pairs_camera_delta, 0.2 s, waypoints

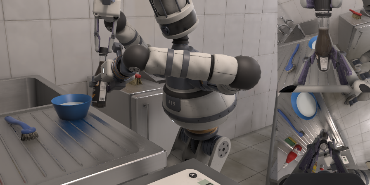R -109 -144 953, -8 100 2, 99 8 8, 26. L -117 -27 948, -48 25 84, 87 7 48, 45. Camera 379, -1 -96 -27

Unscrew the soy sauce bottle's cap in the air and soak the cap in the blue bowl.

R: position x=+1 y=+0 z=-1 rotation rx=+2.1 ry=-28.4 rz=-0.7 grip=-26 | L: position x=+0 y=-1 z=+1 rotation rx=-0.4 ry=+0.0 rz=-0.1 grip=-10
